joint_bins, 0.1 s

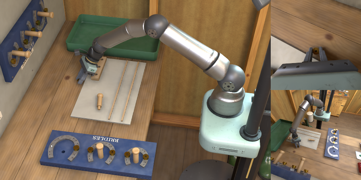R joints 10 56 -9 75 55 37 93, 754 -99 17, 46 28 -84, 52 -85 0, 22. Torso joints 522. Base. Camera 193 1322 1373, 14 -71 -69, -98 -19 0

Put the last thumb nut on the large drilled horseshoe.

127 125 127 129 127 130 130 0 128 128 128 128
